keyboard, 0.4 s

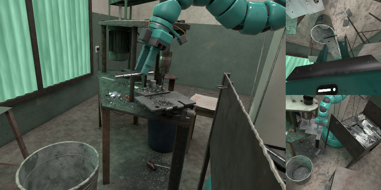R 5 115 545, -33 93 -15, 43 1 -90, 36. Camera 898, 2 35 94, 100 -7 0

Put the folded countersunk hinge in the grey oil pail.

> a86 r17 s22 i1 q2 l6 x16
